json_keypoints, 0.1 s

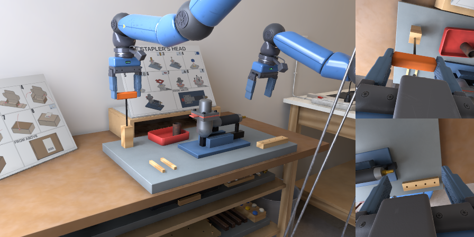R 489 -165 203, 20 -1 -98, -3 -100 0, 94. L 664 298 218, -2 0 -100, -2 -100 0, 75. Base. Camera -278 743 419, 79 -55 -27, -57 -82 2
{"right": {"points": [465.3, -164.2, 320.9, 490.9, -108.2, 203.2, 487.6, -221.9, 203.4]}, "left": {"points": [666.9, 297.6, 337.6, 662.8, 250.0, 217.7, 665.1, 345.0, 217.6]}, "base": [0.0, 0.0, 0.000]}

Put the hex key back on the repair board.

{"right": {"points": [466.0, -164.3, 320.6, 491.5, -108.2, 202.9, 488.2, -222.0, 203.1]}, "left": {"points": [667.4, 297.6, 314.2, 663.2, 254.6, 194.3, 665.3, 340.5, 194.2]}, "base": [-0.1, 0.0, 0.000]}
